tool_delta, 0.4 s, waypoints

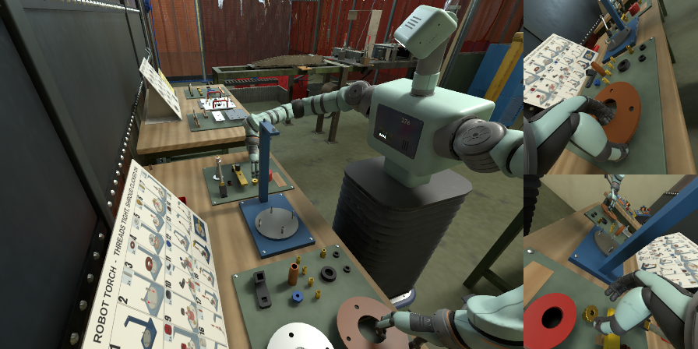R -21 558 871, 0 100 0, -1 0 -100, 37, tips 13 14 104, 20 64 105, 5 64 105. L 305 586 247, 0 100 0, 90 0 -43, 40, tips 12 -13 104, 20 -66 105, 5 -66 105. Base. Camera 624, 1 55 84, 100 -1 0

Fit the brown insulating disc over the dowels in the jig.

R500500500500500500499t500501500i500500500m500500500 L529459461500500500486t501481497i499510498m500510497 B500500500
